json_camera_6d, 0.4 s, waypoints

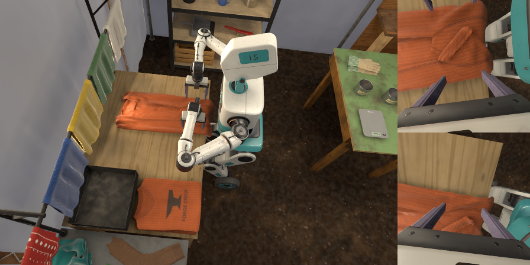R -18 -233 1728, -6 54 84, 100 10 1, 110. L -35 -41 1631, -4 33 94, 99 10 1, 110. Base. Camera 2304, 6 -45 -89
{"right": {"position": [-0.018, -0.233, 1.728], "rotation": [0.077, -0.836, 0.543, 0.995, 0.098, 0.010], "gripper": 0.110}, "left": {"position": [-0.035, -0.041, 1.631], "rotation": [0.093, -0.938, 0.334, 0.995, 0.102, 0.008], "gripper": 0.110}, "base": [0.000, 0.000, 0.000]}

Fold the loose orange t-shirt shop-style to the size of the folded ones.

{"right": {"position": [-0.031, -0.234, 1.724], "rotation": [0.146, -0.825, 0.547, 0.987, 0.160, -0.021], "gripper": 0.107}, "left": {"position": [-0.035, -0.041, 1.631], "rotation": [0.099, -0.937, 0.335, 0.994, 0.106, 0.003], "gripper": 0.110}, "base": [0.000, 0.000, 0.000]}
